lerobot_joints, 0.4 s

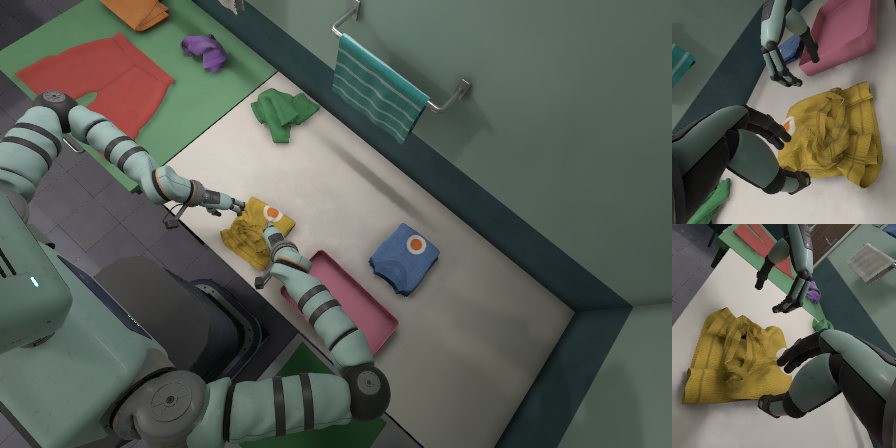R joints 75 65 -86 123 64 -35 35, 418 -87 92, 4 8 -100, 44 89 9, 40, tips 13 13 104, 17 66 105, 4 66 105. L joints 59 55 -70 131 50 -69 72, 399 59 93, 7 -6 -100, -72 69 -9, 41, tips 13 -12 104, 18 -66 105, 4 -65 106. Torso joints 225. Base. Camera 281 -307 1037, 29 13 -95, 65 -75 10
{"right_j1.pos": 74.7, "right_j2.pos": 65.0, "right_j3.pos": -86.3, "right_j4.pos": 123.0, "right_j5.pos": 64.2, "right_j6.pos": -35.0, "right_j7.pos": 34.7, "right_grip.pos": 50, "right_thumb_x.pos": 12.9, "right_thumb_y.pos": 13.2, "right_thumb_z.pos": 104.2, "right_index_x.pos": 17.4, "right_index_y.pos": 65.6, "right_index_z.pos": 105.5, "right_middle_x.pos": 3.8, "right_middle_y.pos": 65.7, "right_middle_z.pos": 105.2, "left_j1.pos": 59.4, "left_j2.pos": 55.1, "left_j3.pos": -70.4, "left_j4.pos": 131.3, "left_j5.pos": 50.1, "left_j6.pos": -68.8, "left_j7.pos": 72.3, "left_grip.pos": 50, "left_thumb_x.pos": 13.0, "left_thumb_y.pos": -12.4, "left_thumb_z.pos": 104.4, "left_index_x.pos": 17.7, "left_index_y.pos": -65.7, "left_index_z.pos": 105.5, "left_middle_x.pos": 3.8, "left_middle_y.pos": -65.4, "left_middle_z.pos": 105.6, "t1.pos": 225.0, "forward.pos": 0.0, "left.pos": 0.0, "turn_left.pos": 0.0}

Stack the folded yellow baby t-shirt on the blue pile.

{"right_j1.pos": 77.0, "right_j2.pos": 60.8, "right_j3.pos": -92.3, "right_j4.pos": 116.5, "right_j5.pos": 68.0, "right_j6.pos": -26.7, "right_j7.pos": 22.6, "right_grip.pos": 50, "right_thumb_x.pos": 12.9, "right_thumb_y.pos": 12.9, "right_thumb_z.pos": 104.7, "right_index_x.pos": 17.3, "right_index_y.pos": 65.2, "right_index_z.pos": 105.4, "right_middle_x.pos": 4.0, "right_middle_y.pos": 65.9, "right_middle_z.pos": 104.9, "left_j1.pos": 58.9, "left_j2.pos": 53.3, "left_j3.pos": -72.8, "left_j4.pos": 125.0, "left_j5.pos": 48.3, "left_j6.pos": -57.7, "left_j7.pos": 60.4, "left_grip.pos": 50, "left_thumb_x.pos": 13.0, "left_thumb_y.pos": -12.5, "left_thumb_z.pos": 104.5, "left_index_x.pos": 17.9, "left_index_y.pos": -66.3, "left_index_z.pos": 105.6, "left_middle_x.pos": 3.7, "left_middle_y.pos": -65.3, "left_middle_z.pos": 105.6, "t1.pos": 225.1, "forward.pos": 0.0, "left.pos": 0.1, "turn_left.pos": 0.0}
